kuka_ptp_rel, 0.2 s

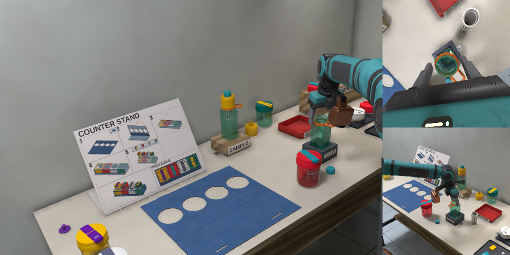R joints 32 4 97 5 65 162, 653 -349 958, 24 -7 -97, -26 -97 0, 69. Camera -263 613 1534, 83 -38 -41, -46 -88 -10

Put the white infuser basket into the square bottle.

PTP_REL {A1 0.07, A2 0.02, A3 -0.32, A4 0.13, A5 0.38, A6 -0.58}
